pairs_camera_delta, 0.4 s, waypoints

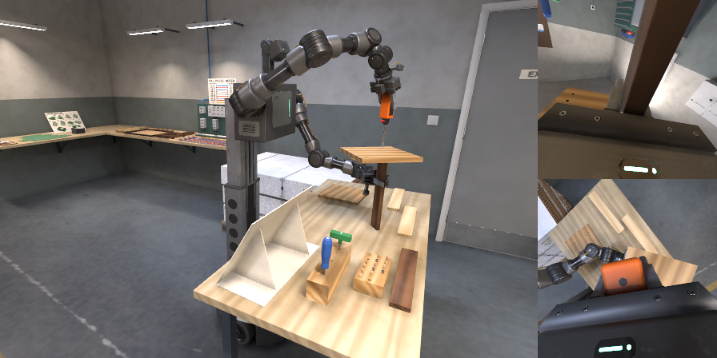R 508 -309 1255, 36 78 51, 57 25 -78, 42. L 506 23 1291, 11 26 -96, 99 -2 11, 17. Base. Camera 636, 1 -95 -30

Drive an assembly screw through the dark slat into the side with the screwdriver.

R: position x=+3 y=+16 z=+3 rotation rx=-0.2 ry=+0.9 rz=+1.0 grip=-10 | L: position x=+2 y=+0 z=-1 rotation rx=-0.2 ry=-1.1 rz=+0.9 grip=-16 | base forward=+1 left=+0 turn_left=+0.0
